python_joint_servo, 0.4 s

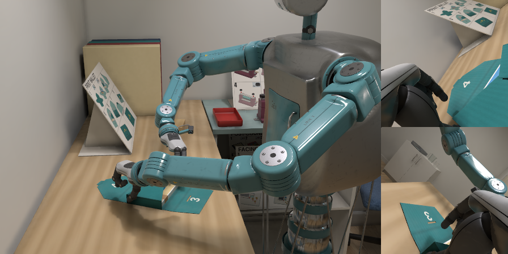R joints 84 40 -107 96 -30 26 92, 442 -33 36, 1 42 -91, 1 91 42, 29, tips 15 16 124, 15 76 126, 7 44 74. L joints 67 24 -72 67 101 -28 -45, 620 21 37, 21 -37 -91, -46 78 -42, 28, tips 14 -17 124, 15 -77 125, 6 -43 74. Torso joints 298. Base. Camera 685 1042 590, -23 -91 -34, -97 25 0
right.servo_j([1.466, 0.705, -1.870, 1.682, -0.516, 0.447, 1.611])
right.gripper.move(0.029)
right.move_thumb(0.015, 0.016, 0.124)
right.move_index(0.015, 0.076, 0.126)
right.move_middle(0.007, 0.044, 0.074)
left.servo_j([1.163, 0.423, -1.254, 1.173, 1.771, -0.489, -0.778])
left.gripper.move(0.028)
left.move_thumb(0.014, -0.017, 0.124)
left.move_index(0.015, -0.077, 0.125)
left.move_middle(0.006, -0.043, 0.074)
torso.move(0.298)
base.move(0.000, 0.000, 0.000)

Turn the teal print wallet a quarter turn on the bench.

right.servo_j([1.488, 0.601, -1.918, 1.711, -0.530, 0.321, 1.675])
right.gripper.move(0.027)
right.move_thumb(0.015, 0.018, 0.124)
left.servo_j([1.202, 0.278, -1.287, 1.020, 1.784, -0.467, -0.792])
left.move_thumb(0.016, -0.018, 0.125)
left.move_middle(0.006, -0.044, 0.074)
torso.move(0.299)
